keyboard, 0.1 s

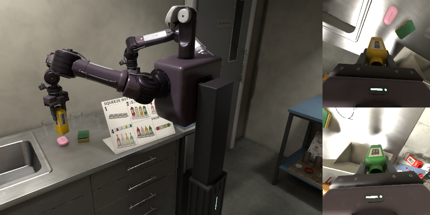R -174 469 1420, 1 100 1, 50 -1 87, 46. L -510 516 1077, 1 100 1, 50 -1 86, 46. Base. Camera 751, 1 39 92, 100 -1 0

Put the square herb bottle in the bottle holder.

R> d3 w3 x8 L> d3 r2 w3 x8 B -1 -24 -1.4
